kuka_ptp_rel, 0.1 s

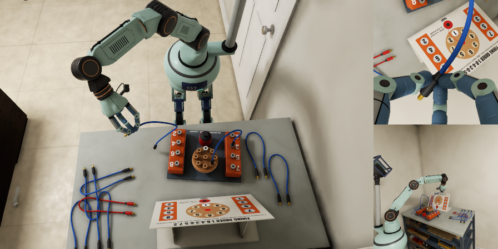R joints 43 31 52 43 88 -81, 546 -277 379, 44 42 -79, 64 48 60, 6, tips 0 -13 145, 8 8 144, -3 8 142. Torso joints 272. Base. Camera 1010 -122 1213, -49 4 -87, 8 100 0

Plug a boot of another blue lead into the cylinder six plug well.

GRIP(39.4)
